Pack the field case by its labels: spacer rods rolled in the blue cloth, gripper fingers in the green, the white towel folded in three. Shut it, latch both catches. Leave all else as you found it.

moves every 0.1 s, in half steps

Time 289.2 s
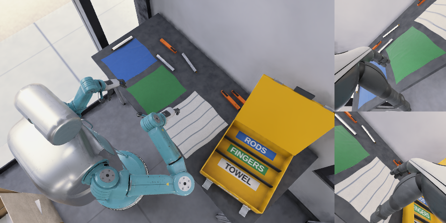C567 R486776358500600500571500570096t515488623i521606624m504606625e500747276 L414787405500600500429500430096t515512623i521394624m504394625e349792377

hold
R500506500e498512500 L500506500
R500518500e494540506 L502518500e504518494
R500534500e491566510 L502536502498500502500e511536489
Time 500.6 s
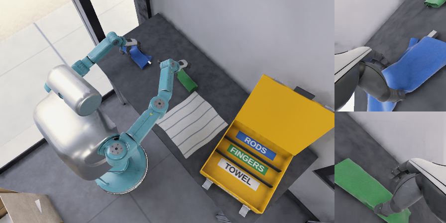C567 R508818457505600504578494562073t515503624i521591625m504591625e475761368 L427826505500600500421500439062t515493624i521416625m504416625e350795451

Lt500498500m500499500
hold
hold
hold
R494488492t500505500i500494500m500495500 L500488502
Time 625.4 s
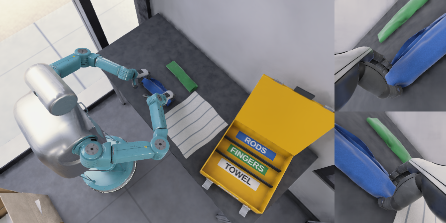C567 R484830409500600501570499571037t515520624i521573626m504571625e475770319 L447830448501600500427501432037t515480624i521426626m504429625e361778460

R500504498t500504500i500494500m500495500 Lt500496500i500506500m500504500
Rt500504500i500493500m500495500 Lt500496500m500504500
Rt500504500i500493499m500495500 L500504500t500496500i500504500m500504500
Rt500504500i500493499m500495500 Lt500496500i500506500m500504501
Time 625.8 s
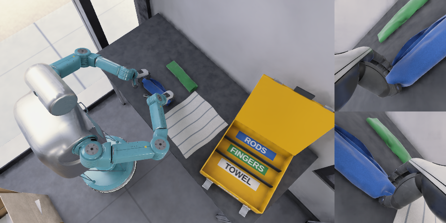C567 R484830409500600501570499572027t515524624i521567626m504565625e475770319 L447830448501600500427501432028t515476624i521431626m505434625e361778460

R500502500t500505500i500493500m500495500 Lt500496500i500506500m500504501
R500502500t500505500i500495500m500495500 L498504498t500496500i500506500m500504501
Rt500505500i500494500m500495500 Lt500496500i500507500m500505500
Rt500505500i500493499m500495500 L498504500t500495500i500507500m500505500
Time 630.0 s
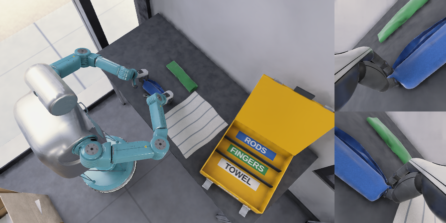C567 R484830409500600500570500571000t516539624i522552626m504544623e475770319 L447830448501600500427501432000t517464625i521448626m502453624e361778460

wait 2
R502500500 L500500500
R500496500 L500496500
R500490500 L500492502
R500486500 L500486502
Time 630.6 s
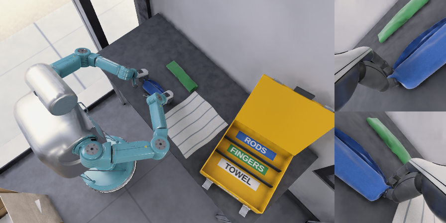C567 R484829409500600500570500571000t516539624i522552626m504544623e475769319 L447829448500600500427500432000t517464625i521448626m502453624e361778460

R502484500 L500484500
R502482500 L500484500
R502482500 L502482500
R500484500 L502482500
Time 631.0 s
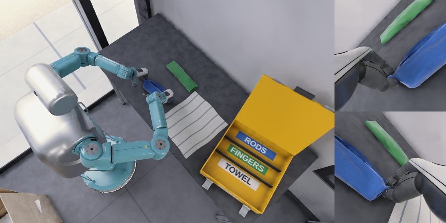C567 R484826409500600500570500571000t516539624i522552626m504544623e476768319 L446826448500600500427500432000t517464625i521448626m502453624e361777461

R500486500 L500484500
R500486500 L500486500
R500488500 L500488500
R500492500 L500492500498500502500
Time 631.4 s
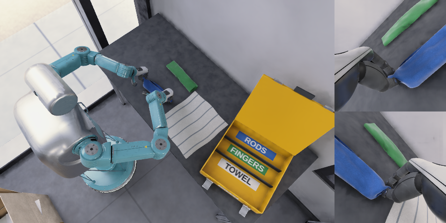C567 R484823409500600500570500571000t516539624i522552626m504544623e476767319 L447823448500600500427500432000t517464625i521448626m502453624e361776461

L500496500
L500498500500500500500
hold
hold
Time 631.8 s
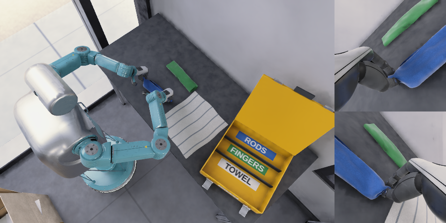C567 R484822409500600500570500571000t516539624i522552626m504544623e476767319 L447822448500600500427500432000t517464625i521448626m502453624e361776461

hold
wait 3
R500490500 L500490500
R500480498 L498480500
R498468498 L498468498
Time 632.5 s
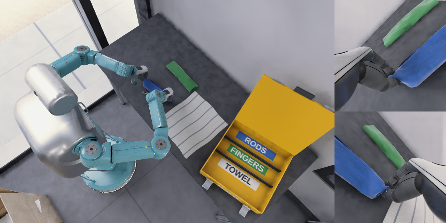C567 R484820409500600500570500571000t516539624i522552626m504544623e476766319 L447820448500600500427500432000t517464625i521448626m502453624e361775462

R498460498 L498460498
R498458498 L498456498
R498458498e506474496 L498458498e504476508
R498456498 L498458498
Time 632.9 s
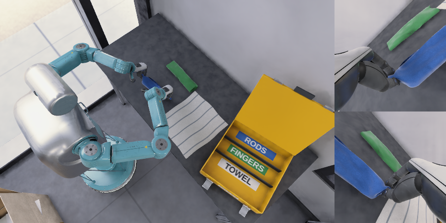C567 R484811409500600500570500571000t516539624i522552626m504544623e477762318 L446811447500600500427500432000t517464625i521448626m502453624e362771463

R498456498 L498456498
R498458498500500502500 L498458498
R498456498 L498458498
R498458498 L496456498
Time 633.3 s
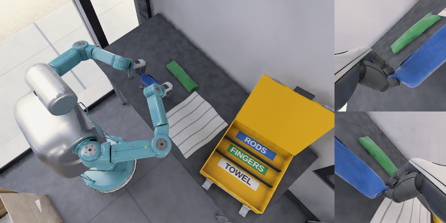C567 R483802408499600500570500571000t516539624i522552626m504544623e478757318 L446802447500600500427500432000t517464625i521448626m502453624e363767464

R498456498 L498456498
R498458498 L498458498
R498458498 L498458498
R498456498 L498456498
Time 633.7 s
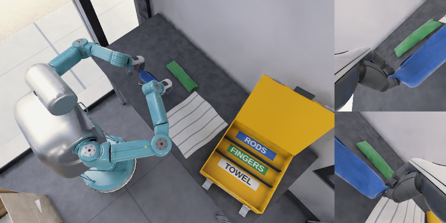C567 R483792408499600500570500571000t516539624i522552626m504544623e479753318 L445793446500600500427500432000t517464625i521448626m502453624e365763465

R498456498e504474498 L498458498e506474504
R498462498e504474496 L498462498
R498468498500500500500 L498466500
R498476498 L498474498
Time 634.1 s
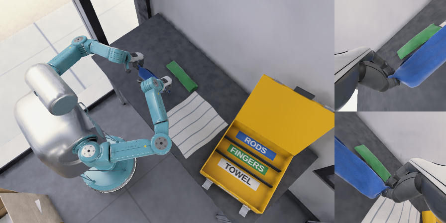C567 R483785407500600500570500571000t516539624i522552626m504544623e480749318 L445785446500600500427500432000t517464625i521448626m502453624e366759465

R498480500 L498482500
L498490500
L500496500
hold
hold
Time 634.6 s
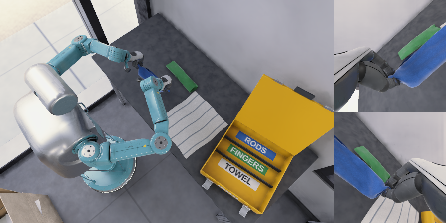C567 R482783407499600500570500572000t516539624i522552626m504544623e480748319 L445783446500600500427500432000t517464625i521448626m502453624e367758465

hold
hold
hold
R500498498
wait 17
B500499500
B500498500
B501497500
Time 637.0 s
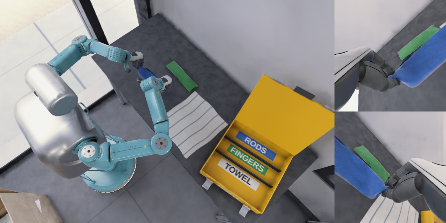C567 R483783407499600500570500572000t516539624i522552626m504544623e480748318 L445783445500600500427500432000t517464625i521448626m502453624e367758465

B501497501
B500497501
B500497500
B500497500
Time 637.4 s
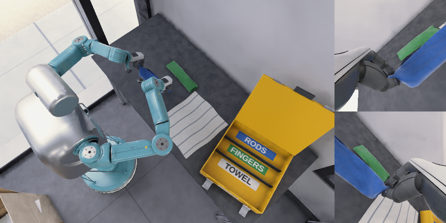C567 R484783406500600500570500572000t516539624i522552626m504544623e481748317 L446783445500600500427500432000t517464625i521448626m502453624e368758464

B500497500
B500496501
R500498500 B501495501
B501495501
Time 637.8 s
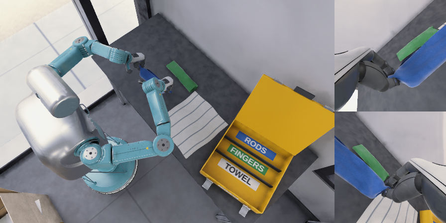C567 R485783405499600500570500572000t516539624i522552626m504544623e482748316 L447783443500600500427500432000t517464625i521448626m502453624e369758463

B500496500
B500496500
B500495501
B501494501
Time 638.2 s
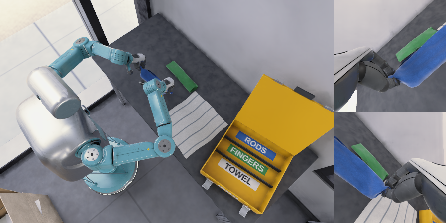C567 R486783404500600500570500572000t516539624i522552626m504544623e484748315 L448783442500600500427500431000t517464625i521448626m502453624e370758461

B501495500
B501495500
B500495501
B500495501
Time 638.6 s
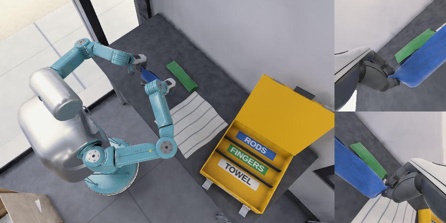C567 R488783402499600500569500572000t516539624i522552626m504544623e485748314 L450783441500600500427500431000t517464625i521448626m502453624e372758460

B500495501
B501495501
B501495500
B500495500
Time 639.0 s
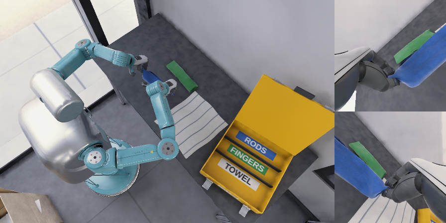C567 R489783401499600500569500572000t516539624i522552626m504544623e487748312 L451783439500600500427500431000t517464625i521448626m502453624e373758458

B500495501
B500495501
B501496500
B501496500
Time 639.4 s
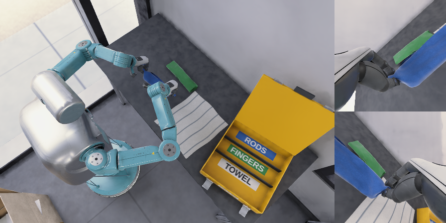C567 R491783400499600500569500572000t516539624i522552626m504544623e488748311 L453783438500600500427500431000t517464625i521448626m502453624e374758456

B500496500
B500496501
B500497501
B500498500
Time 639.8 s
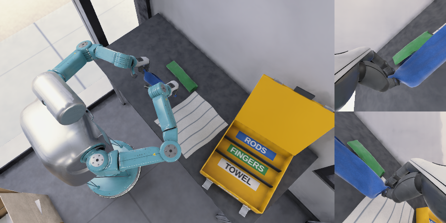C567 R492783399499600500569500572000t516539624i522552626m504544623e490748310 L454783437500600500428500431000t517464625i521448626m502453624e375758455

B500498500
B500498500
B500498500
hold
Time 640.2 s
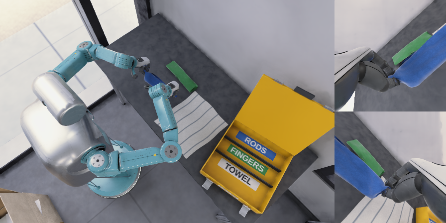C567 R492783398499600500569500572000t516539624i522552626m504544623e490748309 L454783436500600500428500431000t517464625i521448626m502453624e376758455

B501499500
hold
hold
hold
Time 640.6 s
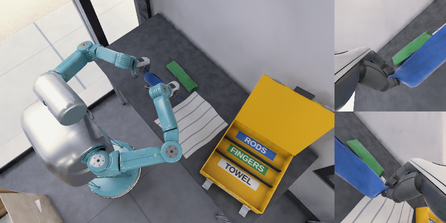C567 R493783398499600500569500572000t516539624i522552626m504544623e491748309 L454783436500600500428500431000t517464625i521448626m502453624e376758455

B500499501
hold
B500498500
hold
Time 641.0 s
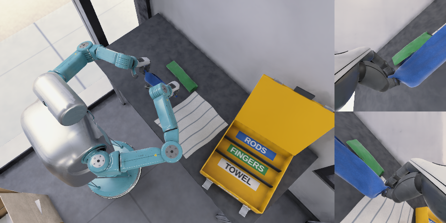C567 R493783398499600500569500572000t516539624i522552626m504544623e491748309 L455783436500600500428500431000t517464625i521448626m502453624e376758454

B500498500
B500497500
B500496501
B500496501
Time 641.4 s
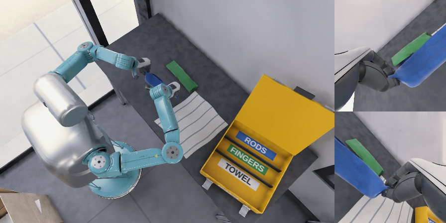C567 R494783397499600500569500573000t516539624i522552626m504544623e492748308 L455783435500600500428500431000t517464625i521448626m502453624e377758453

B500497500
B501497500
B501496501
B500495501
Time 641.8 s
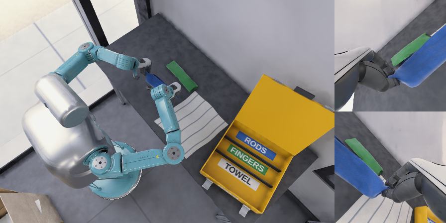C567 R495783396499600500569500573000t516539624i522552626m504544623e493748307 L456783434500600500428500431000t517464625i521448626m502453624e378758452

B500495500
B500495500
B501495501
B501495501
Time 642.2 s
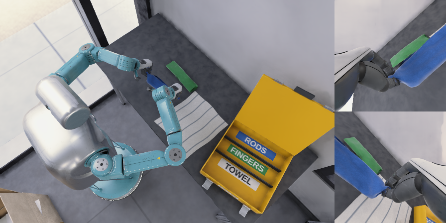C567 R496783395499600500569500573000t516539624i522552626m504544623e495748306 L458783432500600500428500431000t517464625i521448626m502453624e379758451

B500495501
B500495500
B501495500
B501495501
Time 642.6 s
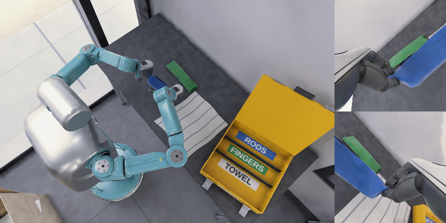C567 R497783393500600500569500573000t516539624i522552626m504544623e496748304 L459783431500600500428500431000t517464625i521448626m502453624e381758449

B500495501
B500495501
B500495500
B501495500
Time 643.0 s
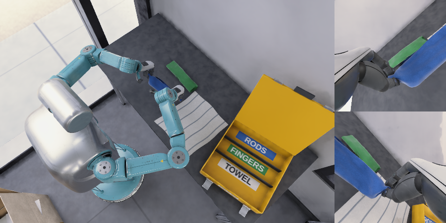C567 R499783392499600500568500573000t516539624i522552626m504544623e498748303 L461783429500600500428500430000t517464625i521448626m502453624e382758447

B501495501
B500495501
B500496500
B500496500
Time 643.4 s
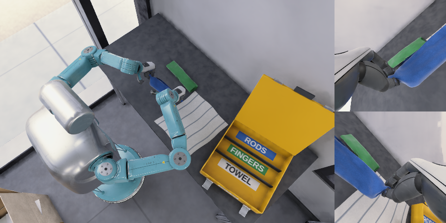C567 R500783391499600500568500573000t516539624i522552626m504544623e499748302 L462783428500600500428500430000t517464625i521448626m502453624e383758446

B501496501
B501496501
B500497500
B500497500
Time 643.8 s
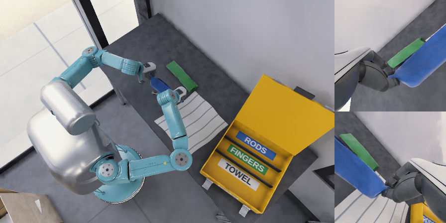C567 R502783390499600500568500573000t516539624i522552626m504544623e501748301 L463783427500600500428500430000t517464625i521448626m502453624e384758445

hold
B500498500
B500498500
hold
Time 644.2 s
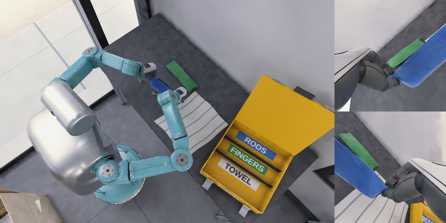C567 R502783389499600500568500573000t516539624i522552626m504544623e501748300 L463783427500600500428500430000t517464625i521448626m502453624e385758444

B500499500
hold
hold
hold
B500499501
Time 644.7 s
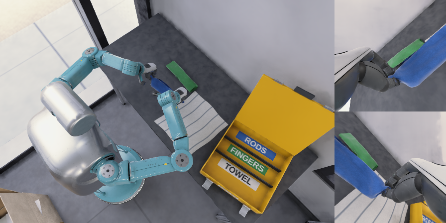C567 R502783389499600500568500573000t516539624i522552626m504544623e501748300 L464783426500600500428500430000t517464625i521448626m502453624e385758444

hold
B500498500
hold
B501498500
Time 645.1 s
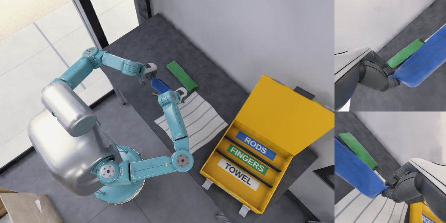C567 R503783388499600500568500573000t516539624i522552626m504544623e502748299 L464783426500600500429500430000t517464625i521448626m502453624e385758443

B501497500
B500497501
B500497501
B500496500
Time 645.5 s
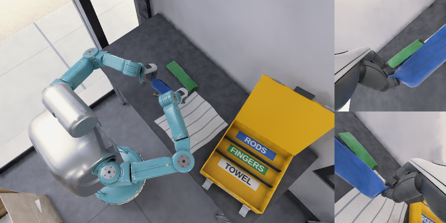C567 R503783388500600500568500573000t516539624i522552626m504544623e503748299 L465783425500600500429500430000t517464625i521448626m502453624e386758443

B500496500
B500496501
B501496501
B501495500
